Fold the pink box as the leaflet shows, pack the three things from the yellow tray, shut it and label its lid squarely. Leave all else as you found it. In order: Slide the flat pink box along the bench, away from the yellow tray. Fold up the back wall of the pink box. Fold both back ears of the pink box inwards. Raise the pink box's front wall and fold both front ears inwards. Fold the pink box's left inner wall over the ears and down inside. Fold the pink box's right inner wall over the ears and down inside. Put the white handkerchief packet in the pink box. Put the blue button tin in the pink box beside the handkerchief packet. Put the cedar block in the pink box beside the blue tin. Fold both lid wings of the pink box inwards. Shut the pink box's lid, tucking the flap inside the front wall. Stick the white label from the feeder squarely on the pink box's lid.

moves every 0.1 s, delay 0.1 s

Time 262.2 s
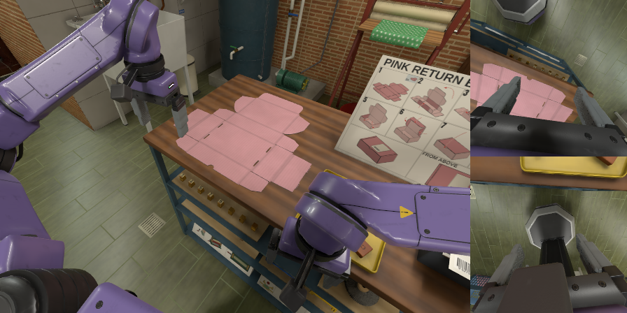C548 R532611279500600500592500460094e605532246 L461582347500600500408500540094e397562306 E523547

hold
R500498500 L500498500
R500493500e500493500 L500493500e500493500
R500486500e500485500 L500485500e500486500
R500477500e500477500 L500477500e500477500
R500471499e500473499 L500471499e501472500
R500468499e501472498 L500468499e501470501
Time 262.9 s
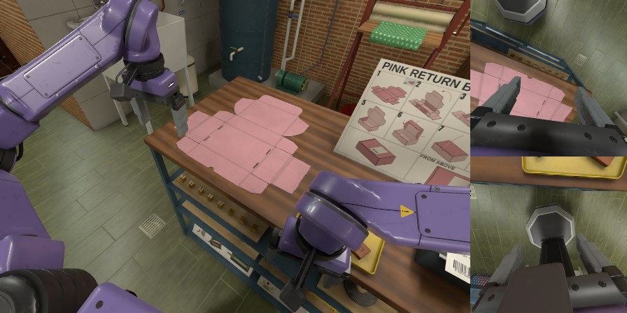C548 R532611279500600500592500460094e605532246 L461582347500600500408500540094e397562306 E523547

R500469500e501472499 L500469500e501471501
R500470500e500472499 L500470500e501472501
R500472500e500473500 L500472500e500473500
R500473500e500473500 L500473500e500473500
R500474500e500473500 L500473500e500473500
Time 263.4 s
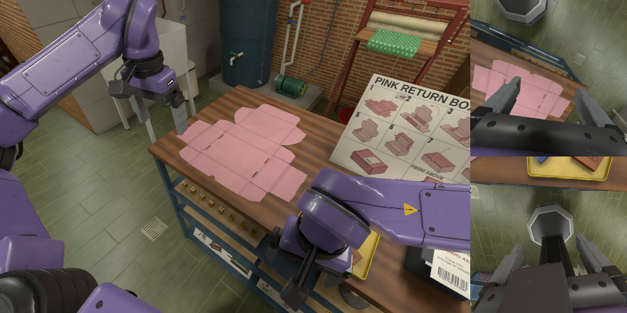C548 R532610279500600500592500460094e605531246 L461581347500600500408500540094e397560306 E523547

R500474500e500473500 L500474500e500473500
R500474500e500473500 L500474500e500473500
R500473500e500473500 L500473500e500473500
R500474500e500473500 L500473500e500473500
R500475500e500474500 L500474500e500474500
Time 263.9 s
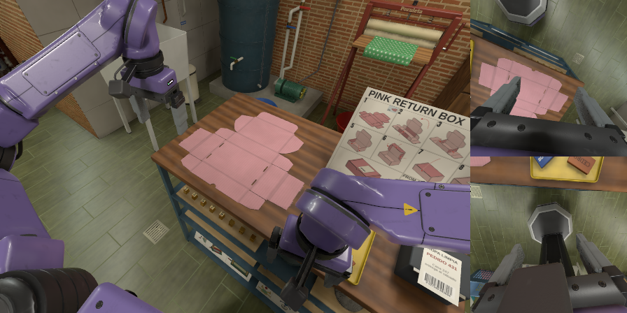C548 R532610279500600500592500460094e605531246 L461581347500600500408500540094e397560306 E523547

R500479500e500476502 L501479499e499477500
R500485500e500481502 L500485500e499482499
Re500489502 L500493500
hold
hold
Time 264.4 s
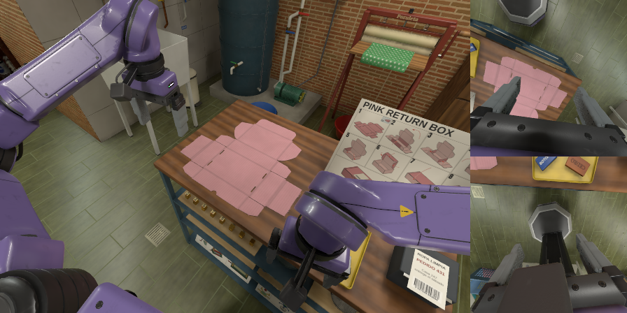C548 R532611279500600500592500460094e605532247 L461582348500600500408500540094e397562306 E523547

hold
hold
E494502
E473508
E441519
E410529
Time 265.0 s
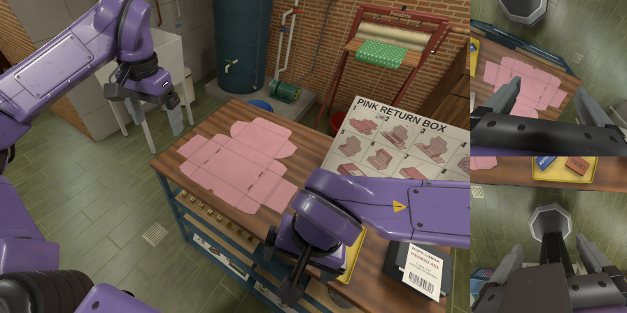C548 R531611280500600500592500462094e605532249 L459582347500600500407500538094e395562304 E522548

E393534
E397533
E423524
hold
hold
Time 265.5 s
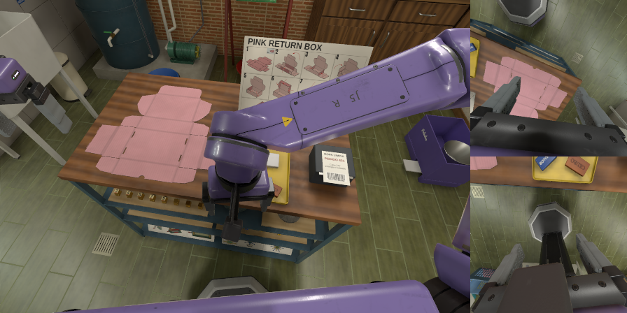C557 R502608290500600500599500510094e582528297 L407579315500600500401500490094e371558247 E494557

hold
hold
R501499500
hold
hold
B500500502
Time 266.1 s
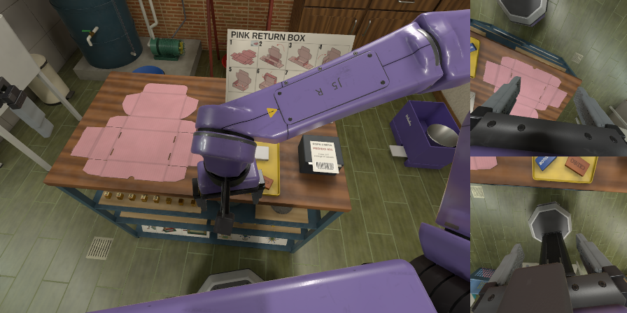C558 R499607290500600500599500514094e579528301 L403578311500600500401500486094e370558242 E491557

B499500508
B499500517
B498500527
R499500499 L499499498 B498500536
B497500545
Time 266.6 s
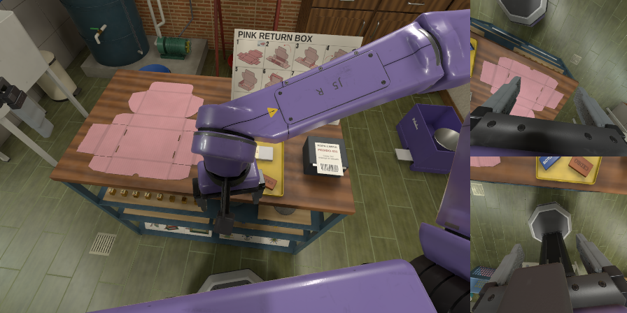C558 R499607290500600500599500514094e579528301 L403578311500600500401500486094e370558242 E491557

R499500499 B496500553
L499500499 B495500560
B495500566
B495500572
R499500500 B495500578
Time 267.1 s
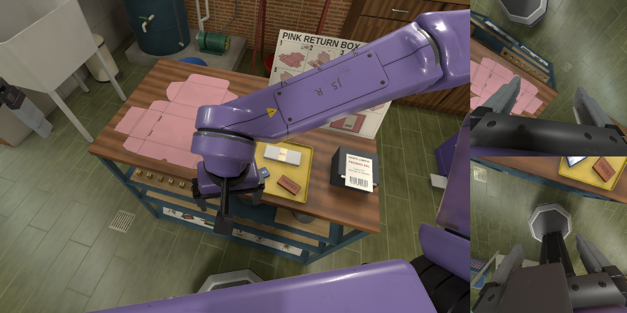C558 R499607290500600500599500514094e579528301 L403578310500600500401500485094e370558241 E491557

B494500582
L500500499 B494499586
B493499588
B494499591
B493499591
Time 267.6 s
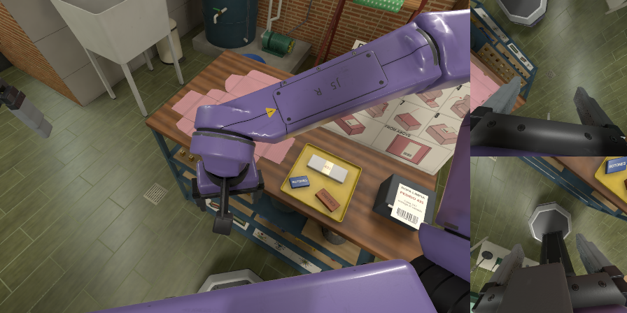C558 R499607290500600500599500514094e579528301 L403578310500600500401500485094e370558241 E491557

B494499591
B493499590
B494499588
B494499585
B494499581
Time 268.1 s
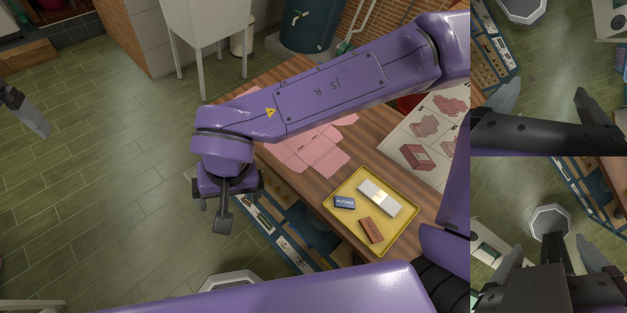C558 R499607290500600500599500514094e579528301 L403578310500600500401500486094e370558241 E491557

B494500576
B495500570
B496500564
R501500500 B496500558
L501500501 B496500550
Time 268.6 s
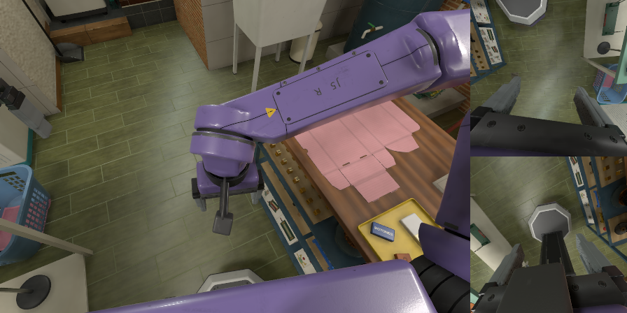C558 R499607290500600500599500514094e579528301 L403578310500600500401500486094e370558241 E491557

B497500542
B498500533
B499500524
R501500501 L501500502 B499500515
R502500501 L502500502
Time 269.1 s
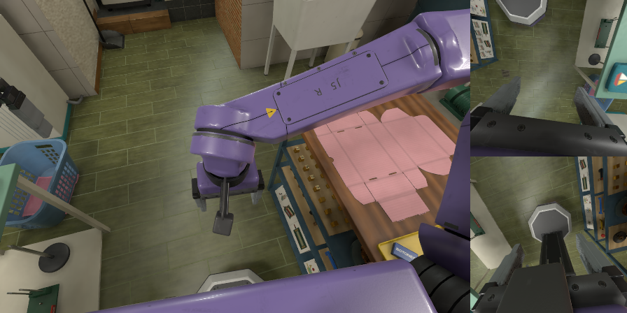C558 R499607290500600500599500514094e578528302 L403578310500600500401500486094e370558241 E491557

B504500501
B512500500
B521500500
B529500501
B537500501
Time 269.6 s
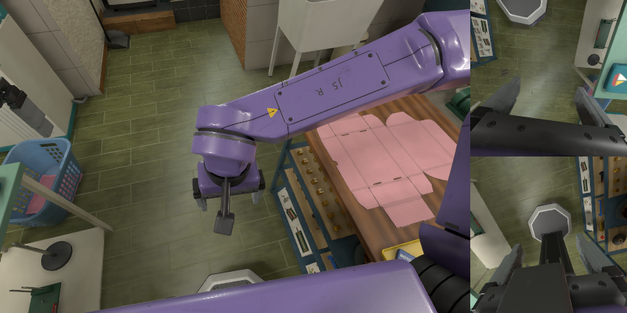C558 R499607290500600500599500514094e579528303 L403578311500600500401500486094e370558244 E491557

B545500502
B552500503
B558500503
B563500503
B568500503
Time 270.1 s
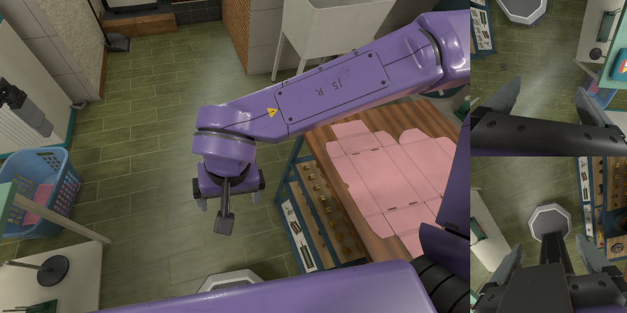C558 R499607290500600500599500514094e579528301 L403578311500600500401500486094e370558242 E491557

B572500504
B575500504
B577500504
B579500504
B579500504
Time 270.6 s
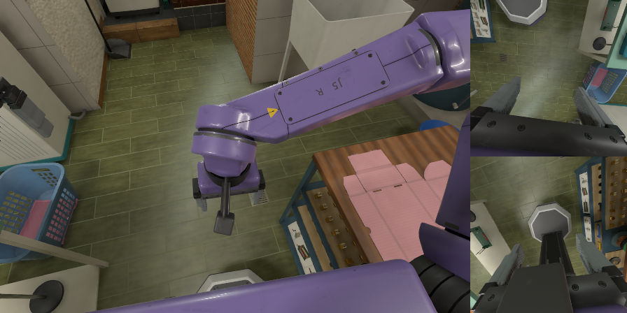C558 R499607290500600500599500514094e579528301 L403578311500600500401500486094e370558242 E491557

B578500504
B576500504
B573500504
B569500503
B565500503
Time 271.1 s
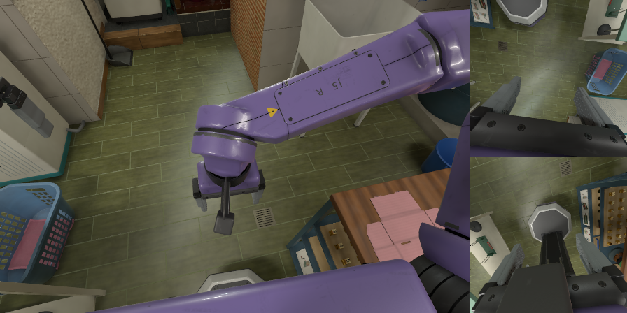C558 R499607290500600500599500514094e579528300 L403578311500600500401500486094e370558241 E491557

B560500503
B554500503
B547500502
B540500502
B532500501
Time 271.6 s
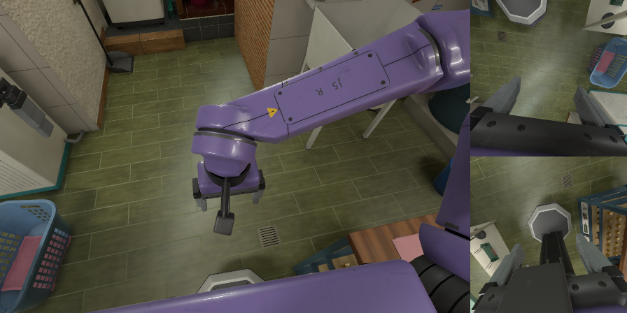C558 R499607289500600500599500514094e579528300 L403578310500600500401500486094e371558241 E491557

B523500501
B515500500
hold
B502500496
B499500489
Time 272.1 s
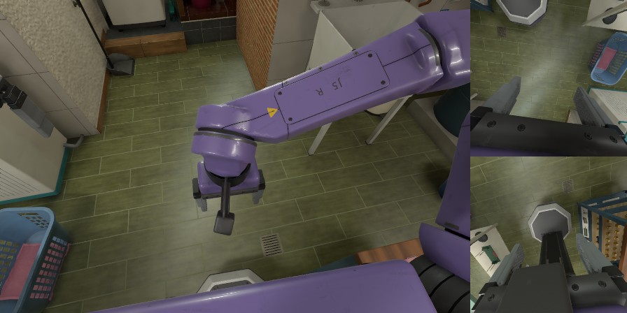C558 R499607290500600500599500514094e579528300 L403578311500600500401500486094e370558241 E491557

B499500480
B499500472
B499500466
L501500501 B499500459
B499500452
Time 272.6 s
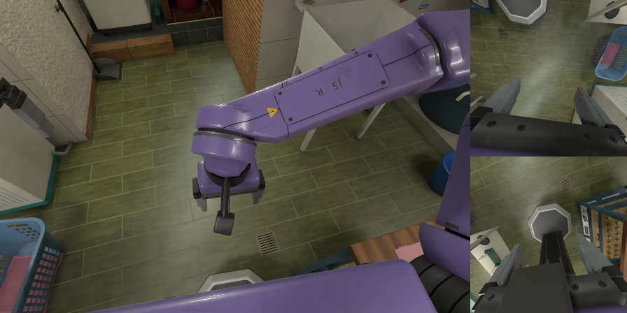C558 R499607290500600500599500514094e579528301 L403578311500600500401500486094e370558242 E491557

L501499500 B499500445
B499500440
R501500500 B498500434
L501500501 B498500429
B498500424
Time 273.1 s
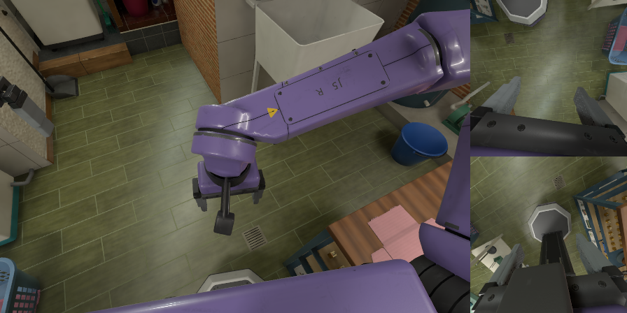C558 R499607290500600500599500514094e579528301 L403578311500600500401500486094e371558242 E491557

B499500420
R501500500 L501500500 B498500416
B498500413
B498500410
L501499499 B498500408
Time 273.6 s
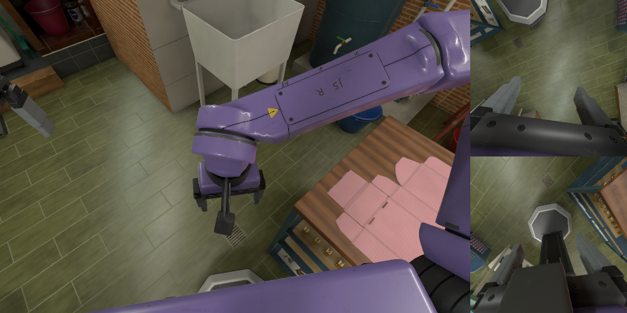C558 R500607290500600500599500514094e579528300 L404578311500600500401500486094e371558242 E491557

B498500407
B498500407
B498500407
B497500407
B498500409
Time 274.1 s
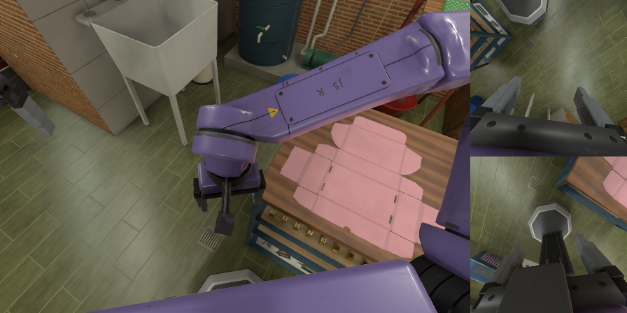C558 R500607290500600500599500514094e582528298 L404578311500600500401500486094e371558246 E491557

B498500411
B498500414
B498500417
B498500422
B498500427
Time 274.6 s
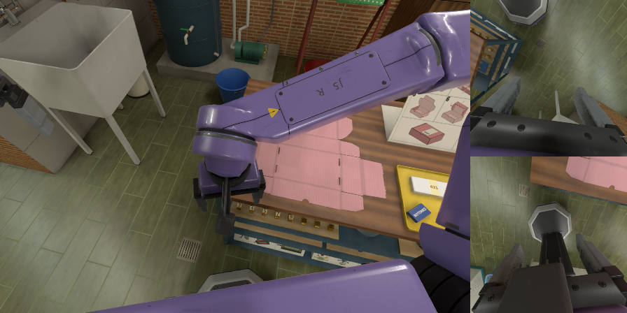C558 R500607290500600500599500514094e579528301 L404578311500600500401500486094e370558242 E491557

B498500432
B499500437
B499500443
B499500450
L499500499 B499500457
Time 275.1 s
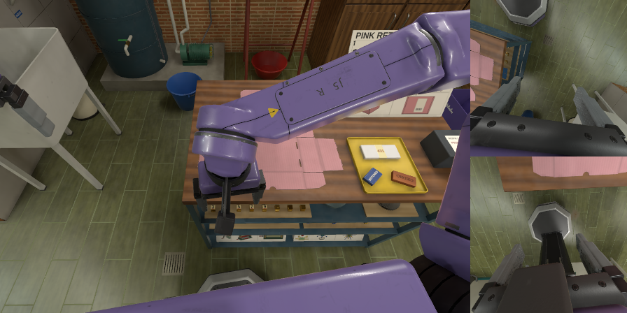C558 R500607290500600500599500514094e581528299 L404578311500600500401500486094e371558245 E491557

B499500464
B499500471
B499500478
R499500500 B499500486
L499500499
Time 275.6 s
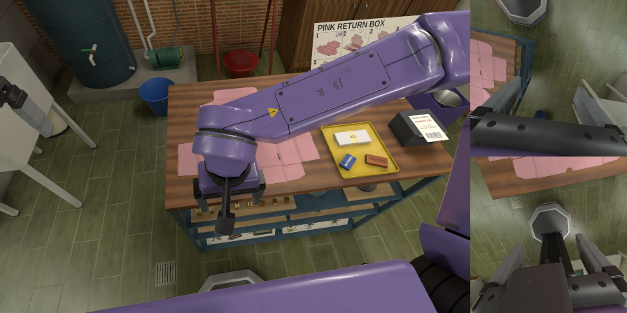C558 R500607290500600500599500514094e579528301 L403578311500600500401500486094e370558242 E491557

hold
hold
hold
hold
hold
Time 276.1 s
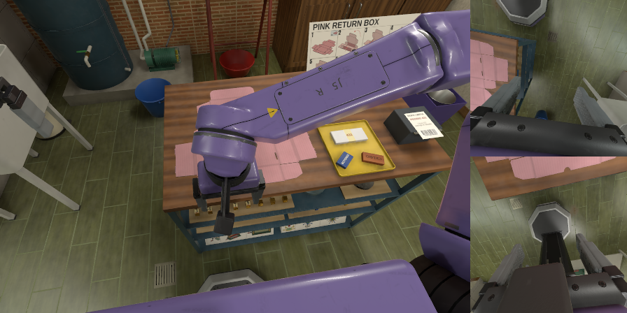C558 R499607290500600500599500514094e579528301 L403578311500600500401500485094e370558242 E491557

R499500502505513499460 L492510504508511503460
R498500504510526497460 L485522508516522505460
R497500506515537497473 L481535511524530508460
R497501509518539498500 L484541512527530509470
R499502512520539501500 L490544514529529510500
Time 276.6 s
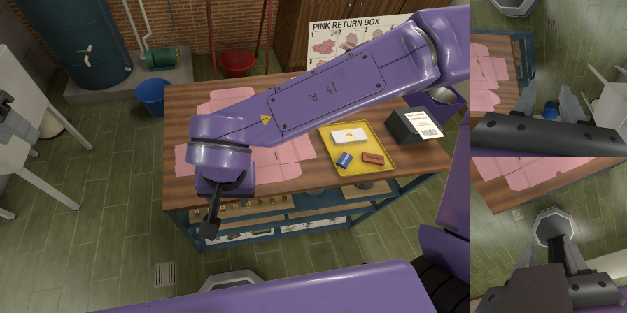C558 R499607291503600508600497491051e575525299 L399584313497599514400496504034e368562234 E491557

R502504517521538503500 L496545516530529511500
R506505521522537505500 L501546517530529511500
R508507525523535506500 L504546516531529511500
R509508528525534508500 L506546515530530511500
R510509532526533510500 L507545514530530511500
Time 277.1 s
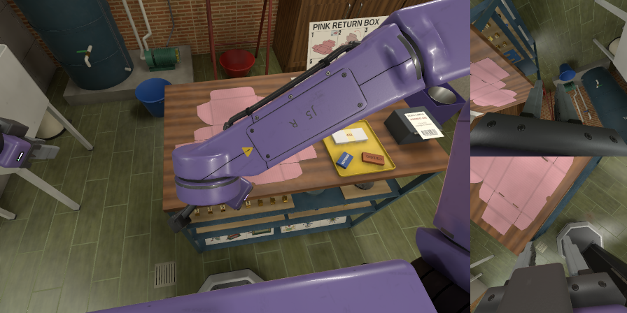C558 R500609298511593534580511441051e566519295 L397603320497584555412472538024e369568212 E491557

R513511536527531513500 L509543514530530512500
R516513541528529515500 L511542514530530512500
R520515546529527517500 L514540513529530512500
R522516550530525520500 L515540511528531511500
R524519554529523522500 L515538510528531511500
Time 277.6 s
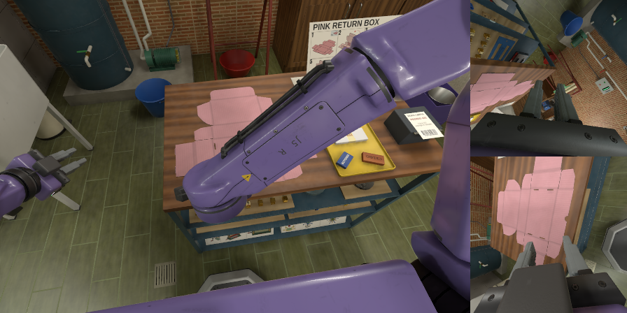C558 R505613312517580558547545424051e558517294 L400620326513558581437442552024e371569203 E491557

R527521558529520525500 L516536510527532511500
R529524562527518527500 L517533509527532511500
R532525564526515530500 L519531508526533510500
R533527564522513532500 L520528507526533509500
R533528564519510534500 L520524506526534508500
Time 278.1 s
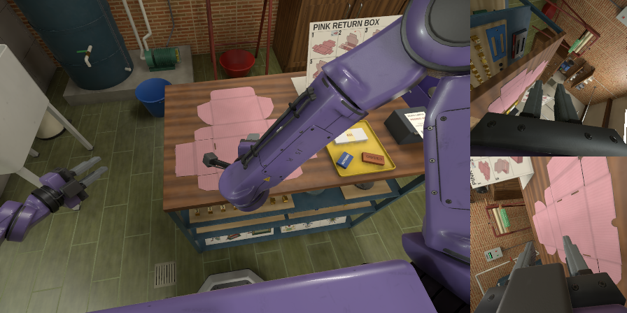C558 R517623338516554583497584446051e555524300 L408636330548526584474413542024e368572217 E491557

R533529563515509537500 L521521505525534507500
R534530562511507538500 L521517504525535505500
R535531560505507540500 L521513504524535504500
R535531557499506541500 L519509502522534502500e522529555
R533530552492506541500 L514505501516524502500
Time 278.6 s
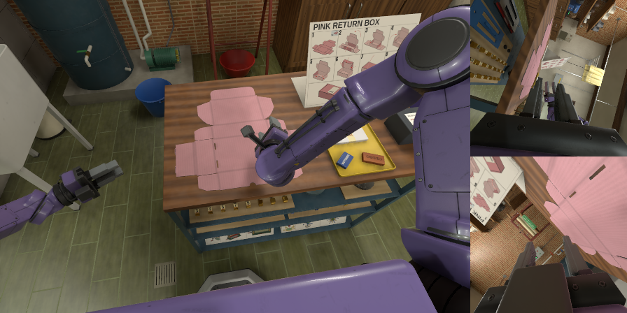C558 R530634364503541591447578467051e571540309 L416645332583506556497401514024e371581243 E491557

R531529546487506540500
R527526538481506537500 L502500499503504500500
R524523530476507535500e541523485
R520521523471507531500e523506489
R516518517470507527500
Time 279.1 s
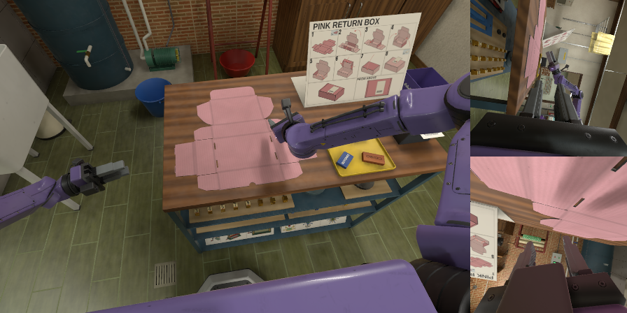C558 R542646383486554583412531465051e597556305 L419646333593500538500400500024e376586253 E491557

R509512510477504519500 L500500500
hold
hold
hold
hold
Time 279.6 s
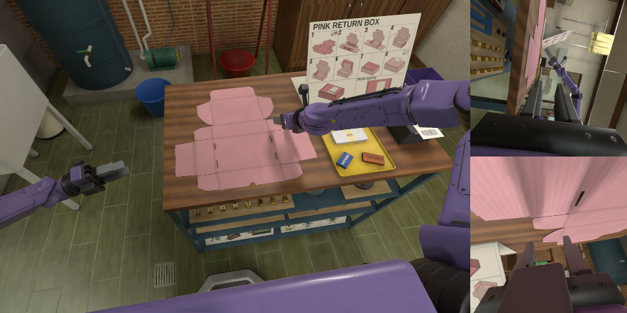C558 R546651388474570566406497467051e598554304 L419646333593500538500400500024e376586253 E491557

R502515500
R503529500500501500500
R504535499
R503527500
R502515500
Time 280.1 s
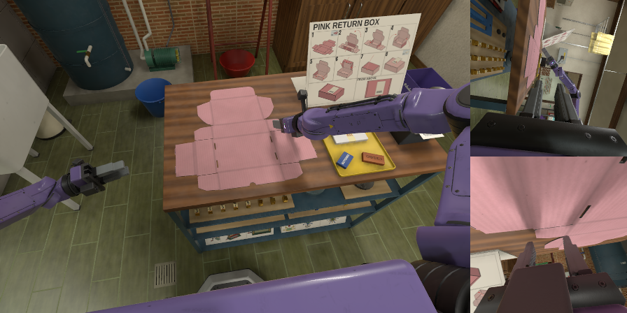C558 R546658388475571566406497467051e598561305 L419646333593500538500400500024e376586253 E491557

hold
hold
hold
hold
R498504497
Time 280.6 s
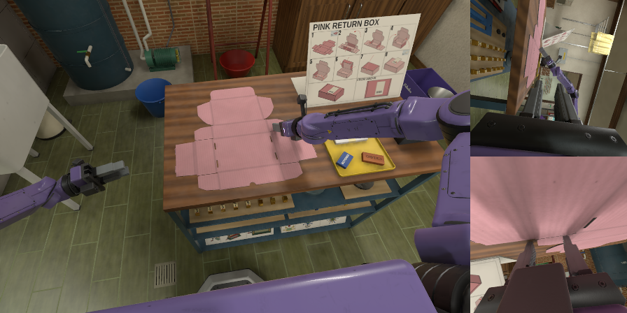C558 R547661388474570567405496467051e599564305 L419646333593500538500400500024e376586254 E491557

R493503493499499499500
R479503485499497499500
R465503477499495499500
R455503471499493499500
R454503470500493499500
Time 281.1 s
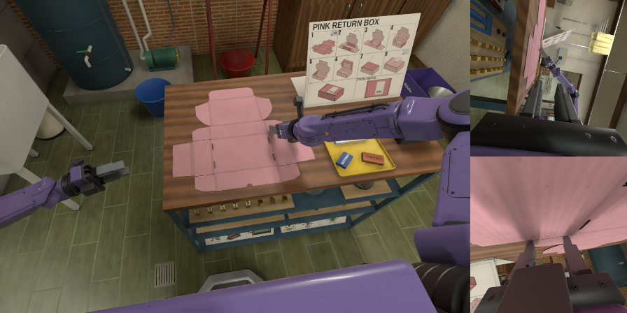C558 R541661384473570566406496465051e598564306 L419646333593500538500400500024e376586253 E491557

R455503470500493499500
R456503470500493499500
R456503470499493499500e481497509
R455503470499493499500e477496510 L500503501
R455503469499493500500 L500517501
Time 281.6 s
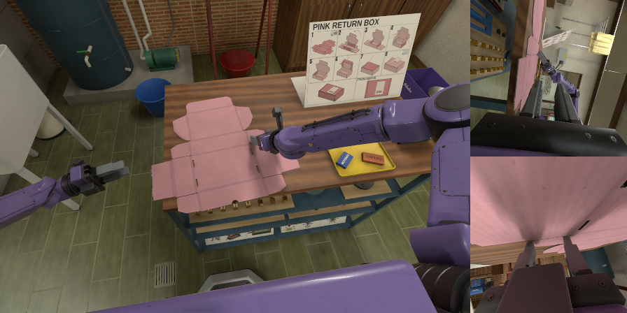C558 R523661373468570564410497457051e593564308 L419646333593500538500400500024e376586253 E491557

R455503470499493500500 L501534501
R456503470499493500500 L502546501
R459502472500493499500 L502548502
R470502479 L501535501
L500519501
